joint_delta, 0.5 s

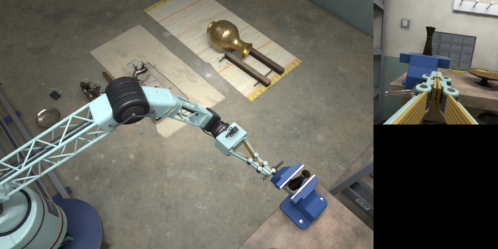R joints 17 64 78 76 -80 -36, 918 -609 959, 1 -100 0, -100 -1 0, 0. Torso joints 35. Base. Camera 406 -697 2051, 33 38 -87, 74 -67 -1

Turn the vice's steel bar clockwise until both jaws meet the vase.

R496578412521491482500
